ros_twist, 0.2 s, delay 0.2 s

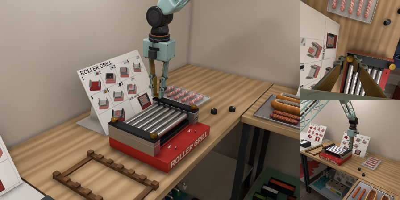R 913 5 145, 0 0 -100, -100 -6 0, 25. Base. Camera 195 1043 688, 54 -73 -42, -80 -60 1

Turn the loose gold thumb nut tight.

twist: {linear: {x: 0.000, y: 0.000, z: 0.000}, angular: {x: 0.00, y: 0.00, z: -1.57}}
gripper: {position: 0.000}
cmd_vel: {linear: {x: 0.000, y: 0.000}, angular: {z: 0.00}}
